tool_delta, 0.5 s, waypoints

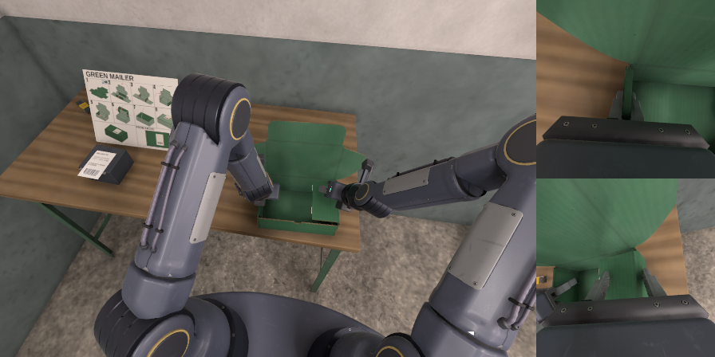R 197 689 446, -21 78 59, 94 33 -11, 59. L -17 750 480, 6 88 46, 99 -1 -12, 9. Base. Head 10 54. Camera 1582, 0 81 58, 100 0 0

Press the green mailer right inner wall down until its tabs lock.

R487512531474490485481 L500500500500501501491 B500500500
